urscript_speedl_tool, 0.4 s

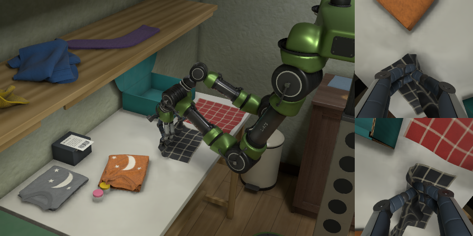R 44 959 1695, 1 100 0, 100 -1 2, 0, tips 0 -3 141, 12 7 145, -12 8 145. L -25 959 1522, 1 100 0, -52 1 85, 0, tips 0 4 141, 12 -5 144, -12 -7 144. Base. Camera 1040, 1 49 87, 100 -3 0

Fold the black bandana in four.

speedl(in_tool([0.035, -0.080, 0.029, -0.19, -0.11, 0.00]), a=5) # right
rq_move(255) # right
set_thumb([0.000, 0.000, 0.000]) # right
set_index([0.000, 0.000, 0.000]) # right
set_middle([0.000, 0.000, 0.000]) # right
speedl(in_tool([0.057, 0.076, 0.029, 0.19, -0.11, 0.00]), a=5) # left
rq_move(255) # left
set_thumb([0.000, 0.000, 0.000]) # left
set_index([0.000, 0.000, 0.000]) # left
set_middle([0.000, 0.000, 0.000]) # left
set_base([0.000, 0.000, 0.000])
